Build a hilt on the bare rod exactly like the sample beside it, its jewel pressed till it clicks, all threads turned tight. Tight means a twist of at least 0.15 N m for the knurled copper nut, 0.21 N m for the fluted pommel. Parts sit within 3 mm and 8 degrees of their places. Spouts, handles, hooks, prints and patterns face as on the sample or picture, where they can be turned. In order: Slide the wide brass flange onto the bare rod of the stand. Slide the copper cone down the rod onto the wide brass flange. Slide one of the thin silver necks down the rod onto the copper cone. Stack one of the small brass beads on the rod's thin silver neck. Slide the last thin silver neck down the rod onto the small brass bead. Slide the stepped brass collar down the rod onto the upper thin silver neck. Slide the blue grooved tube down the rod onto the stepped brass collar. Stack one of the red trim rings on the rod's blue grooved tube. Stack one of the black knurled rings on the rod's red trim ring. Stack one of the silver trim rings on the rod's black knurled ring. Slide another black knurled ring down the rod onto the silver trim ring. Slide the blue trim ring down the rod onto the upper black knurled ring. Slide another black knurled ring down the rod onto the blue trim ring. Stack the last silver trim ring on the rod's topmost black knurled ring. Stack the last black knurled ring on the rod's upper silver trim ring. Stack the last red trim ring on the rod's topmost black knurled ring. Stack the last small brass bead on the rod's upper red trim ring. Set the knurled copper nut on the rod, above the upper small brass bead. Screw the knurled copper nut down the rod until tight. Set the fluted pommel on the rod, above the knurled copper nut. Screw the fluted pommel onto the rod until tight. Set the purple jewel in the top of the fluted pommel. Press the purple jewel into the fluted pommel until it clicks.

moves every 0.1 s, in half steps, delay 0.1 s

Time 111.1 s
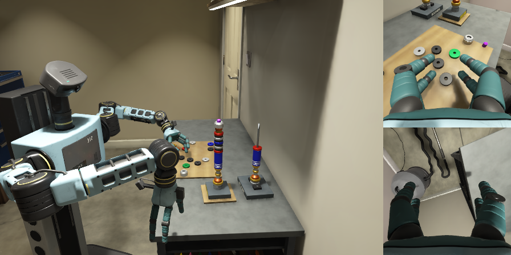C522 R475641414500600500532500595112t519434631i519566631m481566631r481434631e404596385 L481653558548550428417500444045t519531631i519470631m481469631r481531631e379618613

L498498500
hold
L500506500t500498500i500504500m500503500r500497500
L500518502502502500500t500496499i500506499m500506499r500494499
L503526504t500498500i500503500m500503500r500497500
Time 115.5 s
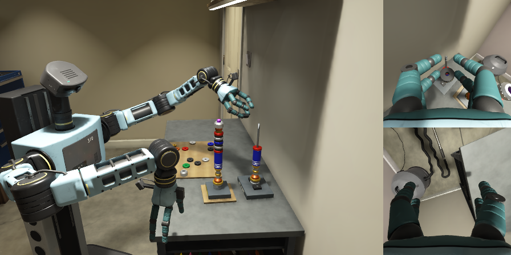C522 R475641414500600500532500595112t519434631i519566631m481566631r481434631e404596385 L548585500564551442433499426020t519519630i519483630m481478631r481523631e460599574

L576506433501490496500
L555508451
L530504475
L515500490
hold
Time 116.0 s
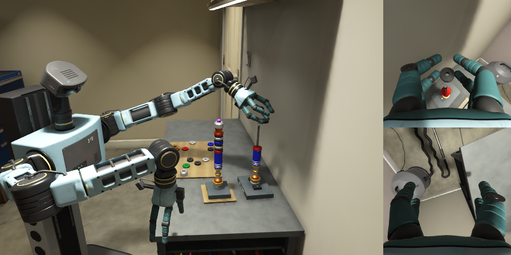C522 R475641413500600500532500595112t519434631i519566631m481566631r481434631e404596385 L562586488566551445437500423020t519519630i519483630m481478631r481523631e464593551

hold
hold
hold
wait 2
L487500510
L479502520
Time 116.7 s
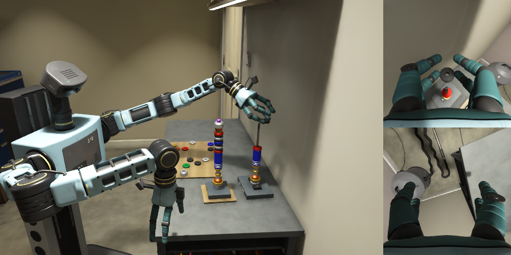C522 R475641414500600500532500595112t519434631i519566631m481566631r481434631e404596385 L562586488567550446437500422020t519519630i519483630m481478631r481523631e464593549

L472504525
L472506525498500500500
L479508518
L487510510
L493512505500500500500
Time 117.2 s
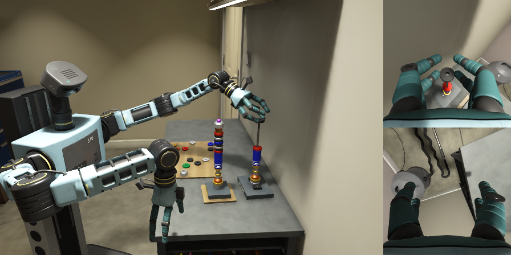C522 R474641414500600500532500595112t519434631i519566631m481566631r481434631e404596385 L558587492568550446437500422020t519519630i519483630m481478631r481523631e464596559

L494514501
L496520501
L496528501
L498542500
L498556500
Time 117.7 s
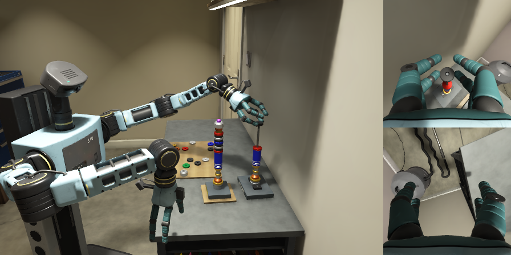C522 R475641414500600500532500595112t519434631i519566631m481566631r481434631e404596385 L558591493568550446437500422020t519519630i519483630m481478631r481523631e464598562

L498572500
L498584502
L496582501
L496572501
L496552501
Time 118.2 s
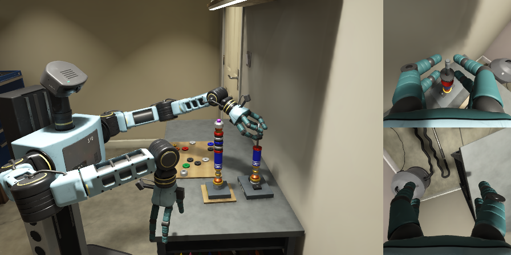C522 R475641414500600500532500595112t519434631i519566631m481566631r481434631e404596385 L558606493568550446438500422020t519519630i519483630m481478631r481523631e464606567

L496534501
hold
L498506500
hold
hold
